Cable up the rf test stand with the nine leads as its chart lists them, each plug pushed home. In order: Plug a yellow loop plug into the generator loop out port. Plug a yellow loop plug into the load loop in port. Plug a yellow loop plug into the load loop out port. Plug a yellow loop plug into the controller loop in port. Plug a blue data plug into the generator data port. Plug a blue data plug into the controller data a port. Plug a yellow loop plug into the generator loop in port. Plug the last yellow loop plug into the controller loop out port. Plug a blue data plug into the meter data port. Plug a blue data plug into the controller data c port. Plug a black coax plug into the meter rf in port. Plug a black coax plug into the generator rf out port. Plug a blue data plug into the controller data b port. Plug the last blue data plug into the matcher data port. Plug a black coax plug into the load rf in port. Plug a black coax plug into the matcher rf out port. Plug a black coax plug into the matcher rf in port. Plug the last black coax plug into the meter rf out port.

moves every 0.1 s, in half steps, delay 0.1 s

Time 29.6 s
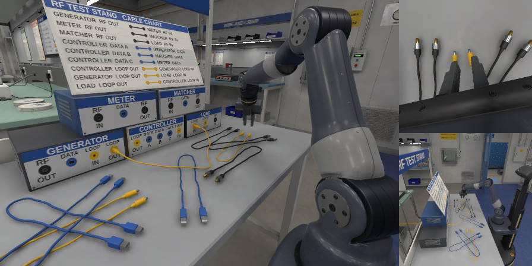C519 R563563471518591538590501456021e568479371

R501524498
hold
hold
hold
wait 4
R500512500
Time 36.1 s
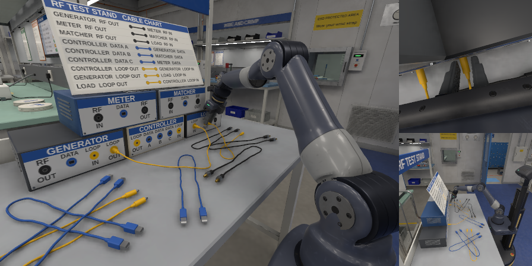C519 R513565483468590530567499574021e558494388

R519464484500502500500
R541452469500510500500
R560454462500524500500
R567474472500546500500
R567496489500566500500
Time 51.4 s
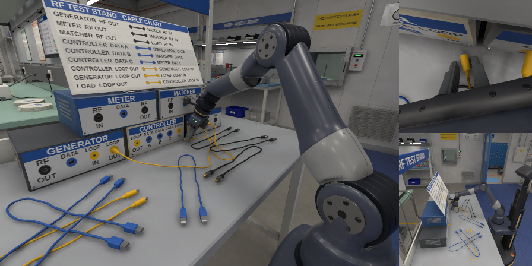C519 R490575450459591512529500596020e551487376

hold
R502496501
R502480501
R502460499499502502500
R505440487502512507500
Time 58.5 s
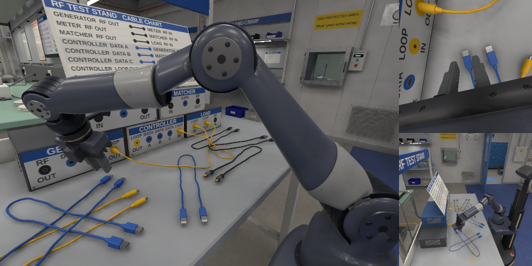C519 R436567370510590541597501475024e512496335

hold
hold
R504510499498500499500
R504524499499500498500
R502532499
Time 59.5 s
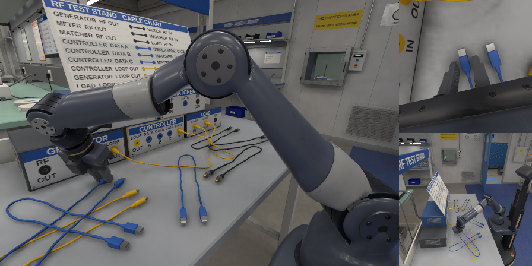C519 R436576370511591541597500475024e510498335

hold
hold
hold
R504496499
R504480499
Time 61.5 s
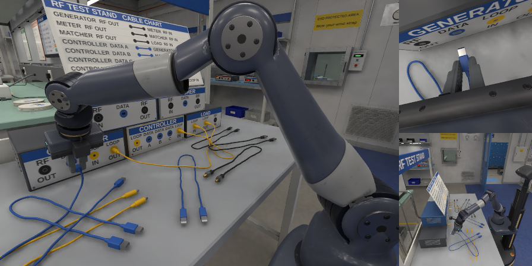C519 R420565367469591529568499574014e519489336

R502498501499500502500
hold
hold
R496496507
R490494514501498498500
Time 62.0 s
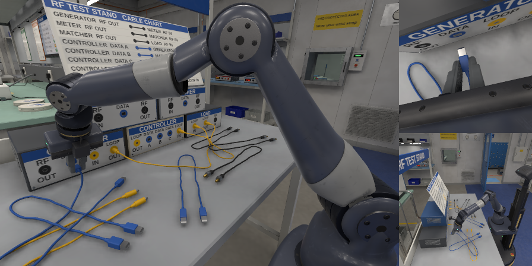C519 R420565367469591529568500574014e518489336

R487496517
R487498517
R488498515
R488496513
R488498515
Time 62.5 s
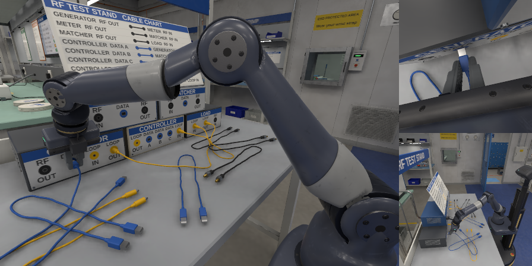C519 R416565371470591528567499574014e515493338

R485496519
R482498520
R479498524
R485498519
R487498517
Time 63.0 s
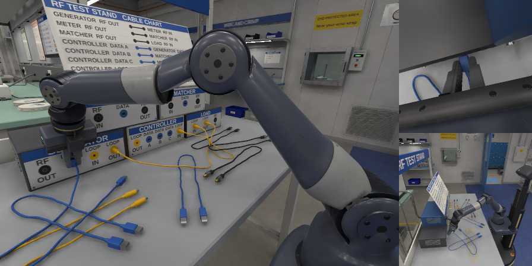C519 R413565373472592527567499574014e511498340

R496496509
R501496502
R504496501
hold
hold
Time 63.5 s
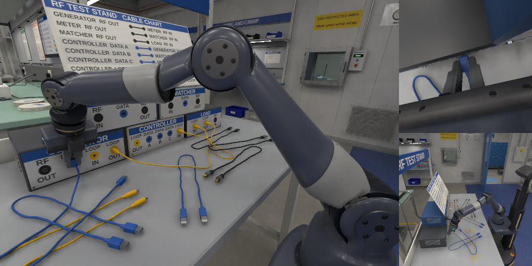C519 R413565373470591528567499574014e512496340

R503496503499500502510
hold
hold
hold
R505496497
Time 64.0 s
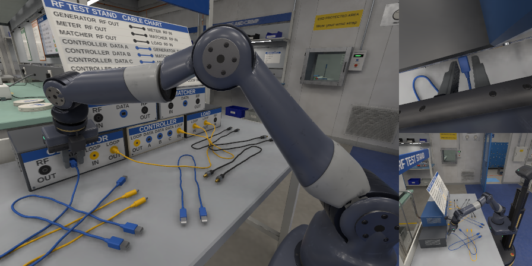C519 R413565373469591528567500574024e513495340

R510484494
R516468488
R534456474502504501500
R553452464502512501500
R565468473500534500500
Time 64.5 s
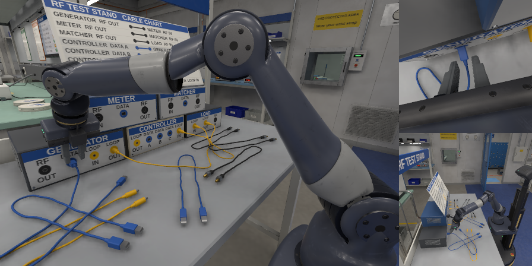C519 R419558369469591529569500573024e517491338

R568492493500554500500
R567508503501564498500
R567510505501568498500
R567510505500568500500
R565510505500566500500
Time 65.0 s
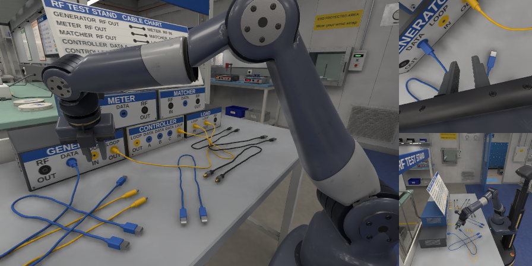C519 R436558367489591540596500528024e524484333

R559520503500560500500
R549532502502550501500
R531538502500528500500
R510534501500510500500
R502520501
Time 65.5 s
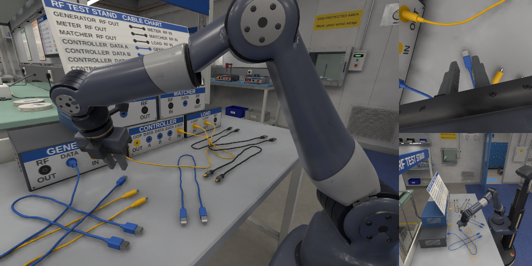C519 R448565368506591542599500486024e524484333

hold
hold
hold
R504512501500498500500
R504524501
R502530501
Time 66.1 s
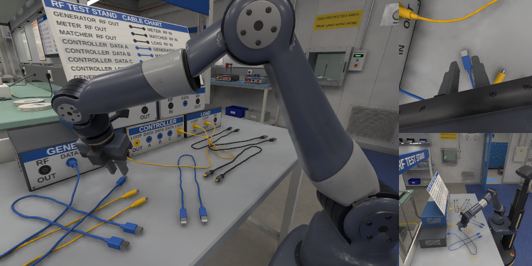C519 R448569368506591542599500486024e523485333

R502530501
R502526501
R502520501
R502510499
R502502499498500499483
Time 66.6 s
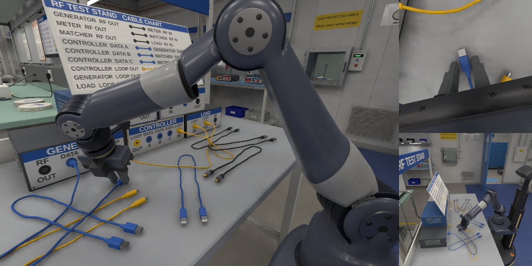C519 R448576368506591542599500486024e520487334

hold
R503500503500500500500
hold
R502496501
R502480501
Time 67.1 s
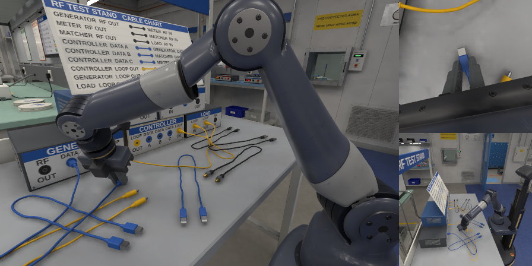C519 R448576368506591542599500486014e520487334

R503460503500498500500
R511438515500490500500
R520426534500478500500
R535436563499458502500
R550456592500440500500
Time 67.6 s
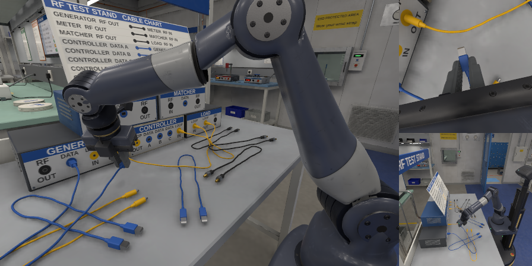C519 R450563373501591542600500499014e526483334

R558474604500430500500
R556484601498430499500
R560494602498430499500
R555504599499434502500
R532520585501448502500
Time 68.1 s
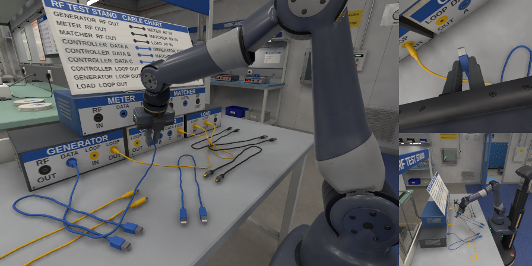C519 R465558401476591534581500558014e546474342

R506534566502468501500
R486534546501484498500
R480522528
R486510515
hold
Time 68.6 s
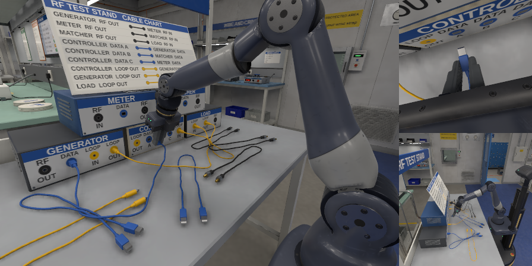C519 R464565415469591528567500574014e544477352

hold
hold
hold
hold
hold
R501500498
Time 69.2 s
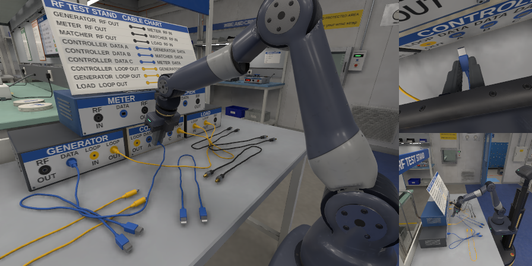C519 R464565415469591528568500574014e543478352

hold
R502498499
hold
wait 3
R500500500
R494498507
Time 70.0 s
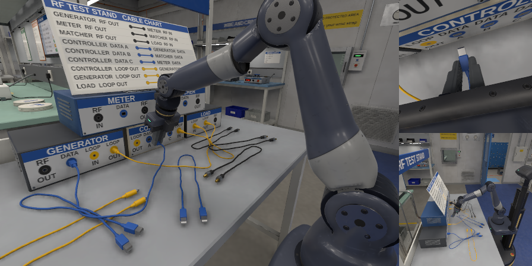C519 R464565415469591528568500574014e543478352

R488498513
R485498517500498500500
R485498517
R488498515
R488498513
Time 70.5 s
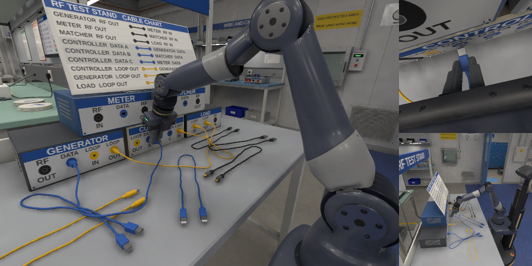C519 R460565418469591528567500574014e541480355

R486498513
R483498518
R481500518
R478500521
R483498518
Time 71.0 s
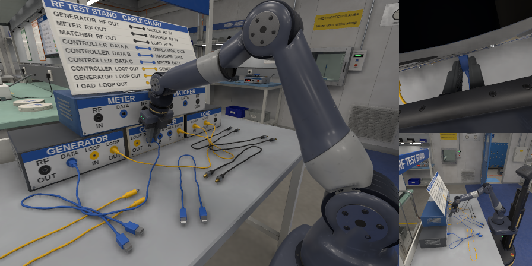C519 R457565421470592527567500574014e537483357

R485498517505500505500
R494498509
R499498502
R502498501
hold
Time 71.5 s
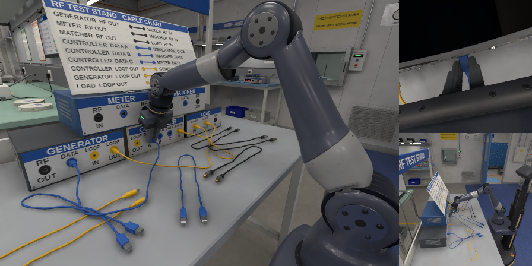C519 R457565421470591527567500574014e538482357

hold
R502496501502500501510
hold
hold
R502500499
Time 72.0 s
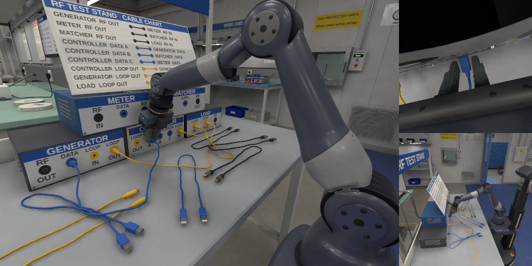C519 R457565421469591528567500574024e538482357

R505498497
R508482492
R517466484500502500500
R530454462500508500500
R540454440500516500500
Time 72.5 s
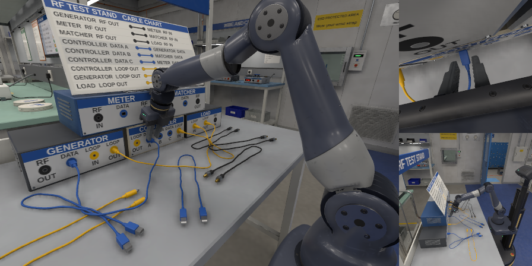C519 R461559417470591529569499572024e543478352

R526470424500538500500
R506494415500562500500
R490506411502572501500
R490506411502574501500
R492506411500572500500
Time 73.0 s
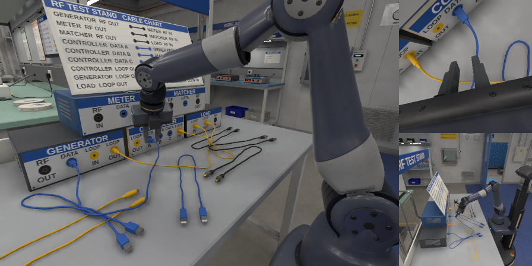C519 R463556397485590540594500535024e545474342

R493508409500574500500
R492506411500572500500
R492506411500572500500
R493508409500574500500
R492510411500572500500
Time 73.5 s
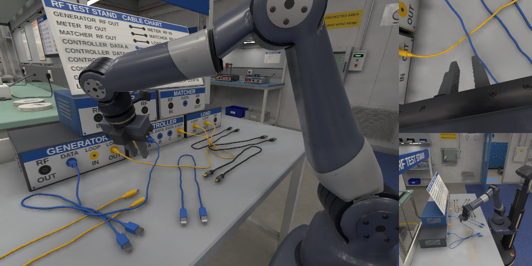C519 R461558372514590540595500468024e533479335

R493516416500566500500
R494526428499558502500
R497536456499536502500
R502538486500512500500
R504524499
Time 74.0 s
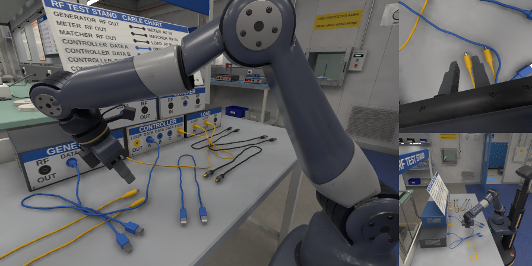C519 R459565354531591529569500427024e522486331

R502508501
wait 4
R501498502
R503498503
R503498503
hold
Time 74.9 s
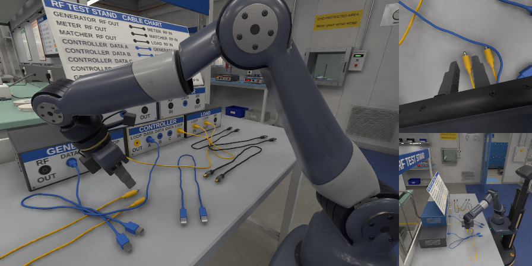C519 R459568355531590529569500428024e521487331

hold
hold
R502510501
R504524501499502502500
R504532501
R504530501500502500500
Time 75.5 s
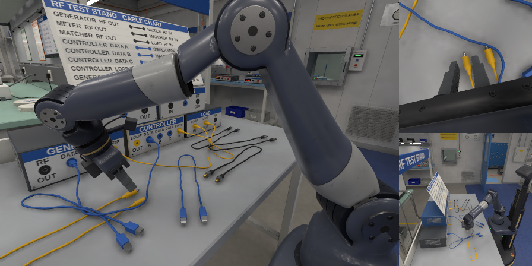C519 R459571355531591529568500427024e520487331

R502526501
R502520501
R502510501
R502502501499500502476
hold
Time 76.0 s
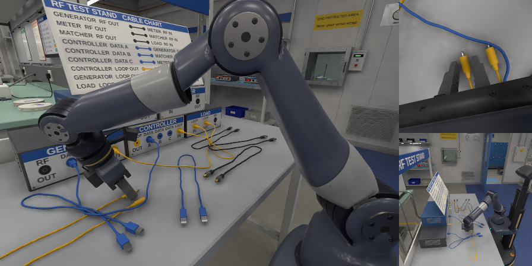C519 R459576355531591529568500426024e518489331

hold
hold
R504498501
R504482501
R501460502500498500500
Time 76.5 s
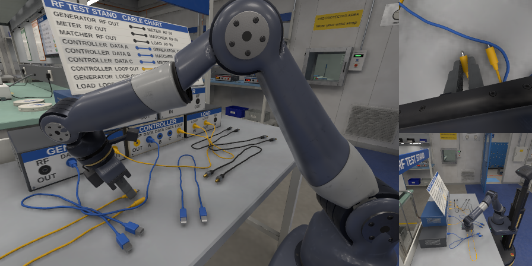C519 R460576355531591529568500427011e518489331

R494438507500484500500
R486426513500468500500
R478444519500450500500
R473466526500434500500
R470478529500426500500
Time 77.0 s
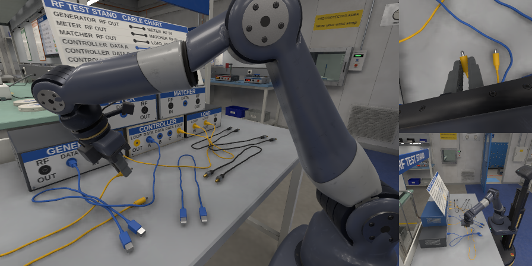C519 R455562358521591536586500450011e523485330

R468480529500426500500
R468484529500426500500
R466488528500426500500
R466494528500428500500
R466498528499428502500
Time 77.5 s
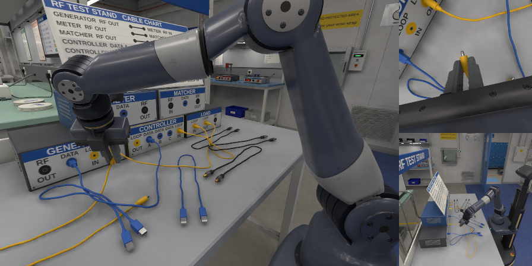C519 R446558366493591542599500517011e530480331

R465502530498426501500
R465506530500428500500
R463520532500442500500
R462532534499462502500
R467530533499480502500
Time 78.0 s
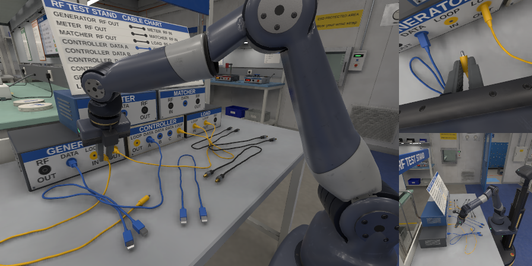C519 R435561374470591530572500570011e531480337

R475520526
R488510513500500500500
hold
hold
hold
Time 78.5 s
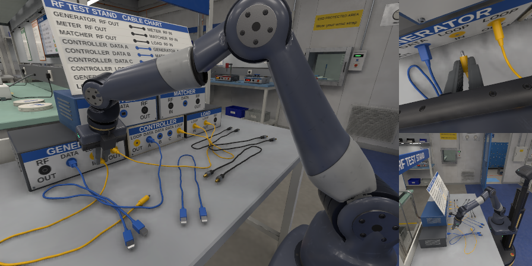C519 R430565378469591529568500573011e526484340

R502498501
hold
hold
R496498507
R488498515
R483498518500498500500
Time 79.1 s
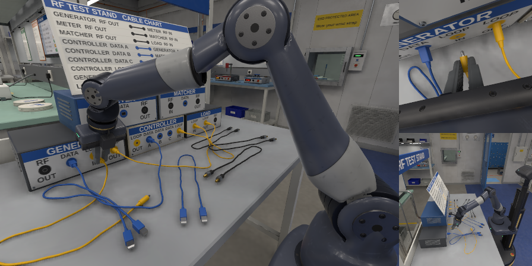C519 R429565379469591529568500573011e525485341

R485498519502498501500
R488498515
R488498513
R488498513
R485496517
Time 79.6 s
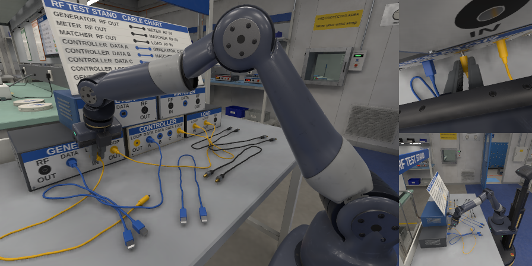C519 R425565383469591529567500574011e521488343

R482496520
R479498524
R485496519
R488498515
R497498505
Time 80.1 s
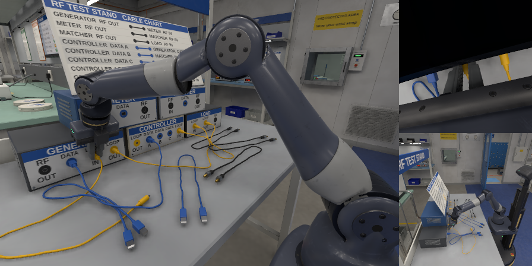C519 R423565385470591528567499574011e519491345

R504498499
R507498498
hold
hold
R504498501500500500511
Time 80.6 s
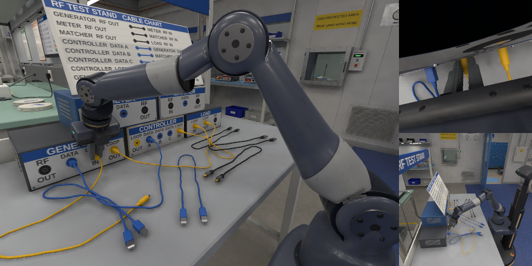C519 R423565385468590529567500574011e520490344

R504496501
R507482496
R516468486500502500500
R537456468500506500500
R556452453500514500500
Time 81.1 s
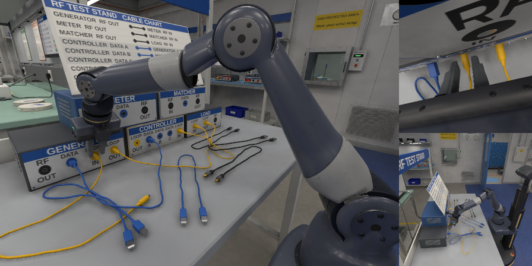C519 R426561383468590530568500573022e522488343

R568468445500536500500
R573494443498558499500
R574506445500568500500
R572508446501570498500
R574508445501572498500
